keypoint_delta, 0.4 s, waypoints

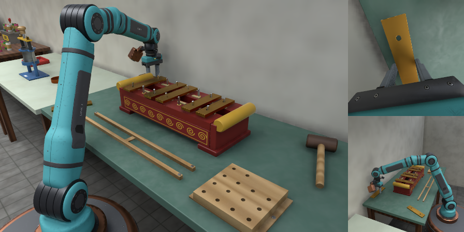R -131 463 1472, 0 100 0, -74 0 -68, 48. Camera 1280, -1 43 90, 100 3 0

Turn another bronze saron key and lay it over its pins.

R506385441506500472496500529
